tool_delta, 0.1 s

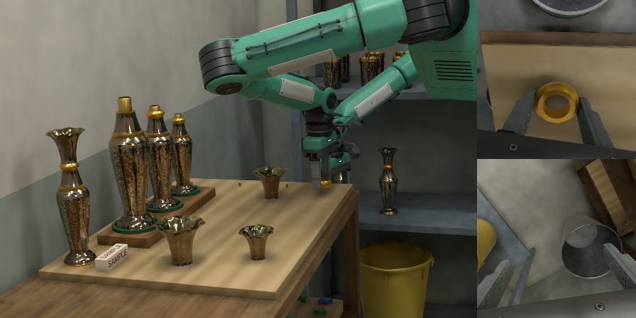R 240 648 2119, 0 100 0, -67 0 -74, 110. L 180 524 1847, 1 100 0, -48 0 -88, 50. Base. Camera 1394, -1 24 97, 100 6 0

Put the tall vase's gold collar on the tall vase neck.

R500500500 L494510460500500499490 B500500500
